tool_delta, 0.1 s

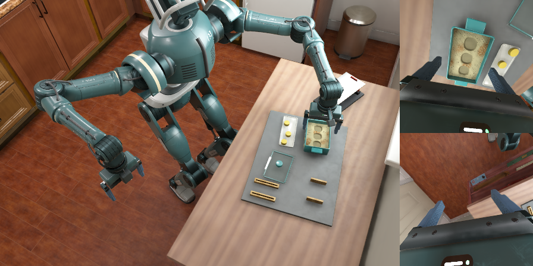R -317 992 558, 0 100 0, 70 0 71, 110. L 391 1131 858, 1 100 -2, -97 1 26, 110. Base. Camera 1221, -6 79 61, 100 8 0

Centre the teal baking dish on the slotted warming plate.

R500500500 L500500505 B500500500
